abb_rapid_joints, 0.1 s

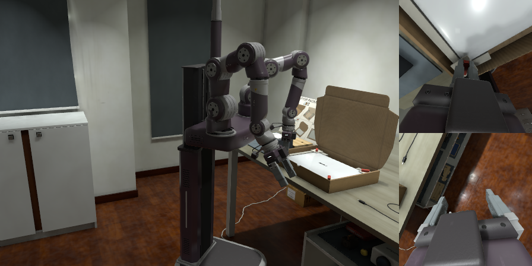R joints 16 -7 62 120 -12 -30 1, 369 -252 159, 56 -5 -82, -8 -100 1, 93. L joints 34 31 32 129 3 -11 -31, 236 309 75, -2 0 -100, 10 -100 0, 12. Torso joints 718. Base. Camera 596 -1422 662, -44 85 -27, 89 46 1
T_ROB_R: MoveAbsJ [16.0,-6.5,61.9,119.7,-12.4,-29.6,1.1], vmax, fine, tool0;
T_ROB_R: g_MoveTo 93.2;
T_ROB_L: MoveAbsJ [33.7,30.5,32.0,129.5,2.6,-11.2,-30.7], vmax, fine, tool0;
T_ROB_L: g_MoveTo 12.0;
Set_torso [717.8];
Set_base [0.0,0.0,0.0];

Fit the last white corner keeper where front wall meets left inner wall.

T_ROB_R: MoveAbsJ [15.9,-6.6,61.8,119.7,-12.3,-29.5,1.1], vmax, fine, tool0;
T_ROB_L: MoveAbsJ [34.5,30.5,32.2,129.3,1.5,-11.6,-30.3], vmax, fine, tool0;
T_ROB_L: g_MoveTo 8.4;
Set_base [0.1,-0.1,0.0];
